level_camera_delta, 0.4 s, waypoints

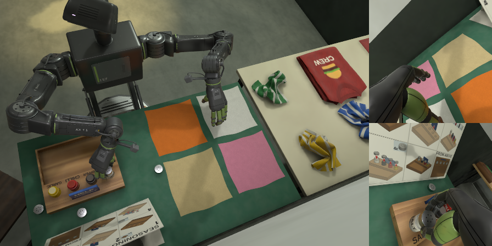R -193 1112 317, -1 100 0, -47 0 -88, 30, tips 15 24 124, 24 70 125, 6 69 125, -10 43 56, -22 42 51. L 221 1011 555, 0 100 0, -38 0 93, 96, tips 15 12 123, 21 -106 124, 4 -106 125, -13 -107 122, -28 -104 102. Base. Camera 1216, 10 89 44, 99 -11 0

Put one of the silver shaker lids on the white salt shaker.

R499505501500500500485t503528491i498485496m500487495r500500500l501499500 L500500500500500500500 B500500500
